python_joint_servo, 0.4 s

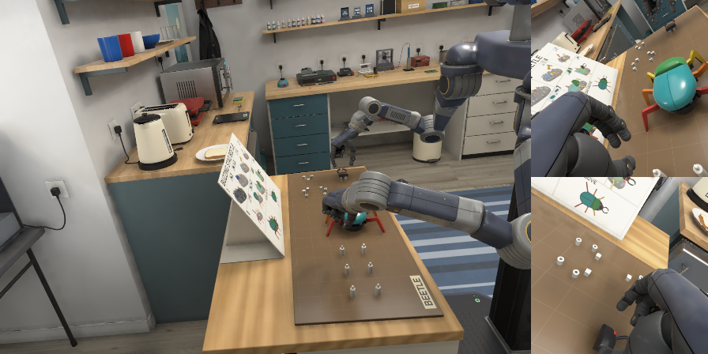R joints 85 42 -76 111 47 -77 13, 455 -301 900, 0 15 -99, 100 0 0, 30, tips 15 15 124, 15 78 126, 6 44 74, -10 40 66, -21 39 60. L joints 54 58 -66 81 95 -74 -56, 529 176 941, 9 -24 -97, -33 91 -26, 16, tips 15 -31 124, 23 -62 125, 6 -62 125, -10 -40 66, -21 -39 60. Torso joints 563. Base. Camera 643 1006 1480, 8 -90 -42, -99 -4 -12
right.servo_j([1.480, 0.738, -1.331, 1.945, 0.814, -1.336, 0.229])
right.gripper.move(0.030)
right.move_thumb(0.015, 0.015, 0.124)
right.move_index(0.015, 0.078, 0.126)
right.move_middle(0.006, 0.044, 0.074)
right.move_ring(-0.010, 0.040, 0.066)
right.move_little(-0.021, 0.039, 0.060)
left.servo_j([0.946, 1.009, -1.148, 1.414, 1.663, -1.288, -0.970])
left.gripper.move(0.016)
left.move_thumb(0.015, -0.031, 0.124)
left.move_index(0.023, -0.062, 0.125)
left.move_middle(0.006, -0.062, 0.125)
left.move_ring(-0.010, -0.040, 0.066)
left.move_little(-0.021, -0.039, 0.060)
torso.move(0.563)
base.move(0.000, 0.000, 0.000)

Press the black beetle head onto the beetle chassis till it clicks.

right.servo_j([1.524, 0.707, -1.366, 1.912, 0.804, -1.297, 0.174])
right.gripper.move(0.031)
right.move_thumb(0.015, 0.015, 0.125)
right.move_middle(0.006, 0.044, 0.075)
right.move_little(-0.021, 0.040, 0.059)
left.servo_j([0.946, 1.010, -1.148, 1.415, 1.663, -1.288, -0.969])
left.gripper.move(0.017)
left.move_middle(0.006, -0.063, 0.126)
left.move_ring(-0.010, -0.041, 0.066)
